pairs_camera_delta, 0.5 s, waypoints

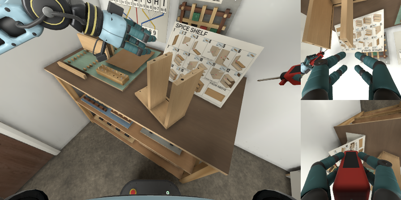R 401 -65 300, 0 -4 100, -64 76 3, 29, tips 19 -22 129, 19 24 130, -19 26 130, -19 -25 130. L -12 -172 358, 78 1 62, -43 -71 55, 20, tips 19 16 131, 19 -19 132, -19 -16 131, -19 17 131. Base. Head 0 52. Camera 518, 0 -62 -79

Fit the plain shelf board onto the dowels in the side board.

R: position x=+1 y=+0 z=+0 rotation rx=+0.0 ry=+0.0 rz=+0.1 grip=-15 thumb thumb_x=-1 thumb_y=+35 thumb_z=-19 index index_x=+2 index_y=-52 index_z=-44 middle middle_x=+2 middle_y=-54 middle_z=-45 ring ring_x=+2 ring_y=+54 ring_z=-43 | L: position x=-8 y=+2 z=-5 rotation rx=-0.3 ry=+0.1 rz=+0.3 grip=-2 thumb thumb_x=+0 thumb_y=+0 thumb_z=+1 index index_x=+0 index_y=+2 index_z=-1 middle middle_x=+0 middle_y=+0 middle_z=+1 ring ring_x=+0 ring_y=+0 ring_z=+0 | base forward=+0 left=+0 turn_left=+0.0 | head pan=-0.2 tilt=+0.0
